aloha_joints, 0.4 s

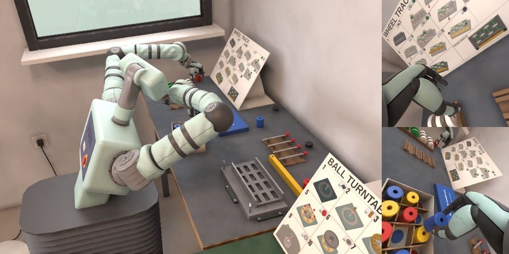R joints 142 44 -82 119 102 -78 92, 458 87 887, 7 -2 -100, 72 69 4, 16, tips 13 19 105, 13 58 106, 6 38 53. L joints 38 118 -15 95 111 -60 50, 592 510 864, 2 1 -100, -95 -30 -2, 30, tips 13 -10 105, 13 -68 106, 6 -37 62. Torso joints 48. Base. Camera 111 -1150 1648, 21 82 -53, 96 -29 -6
[0.658, 2.067, -0.267, 1.662, 1.944, -1.043, 0.879, 0.37, 0.013, -0.010, 0.105, 0.013, -0.068, 0.106, 0.006, -0.037, 0.062, 2.486, 0.769, -1.430, 2.085, 1.774, -1.357, 1.606, 0.20, 0.013, 0.019, 0.105, 0.013, 0.058, 0.106, 0.006, 0.038, 0.053, 0.048, 0.000, 0.000, 0.000]

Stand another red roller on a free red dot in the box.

[1.021, 1.656, -0.257, 1.306, 1.673, -1.577, 1.069, 0.37, 0.013, -0.010, 0.105, 0.013, -0.068, 0.106, 0.006, -0.037, 0.062, 2.494, 0.681, -1.440, 2.014, 1.750, -1.356, 1.631, 0.01, 0.014, 0.031, 0.102, 0.014, 0.045, 0.103, 0.006, 0.038, 0.053, 0.049, 0.000, 0.000, 0.001]
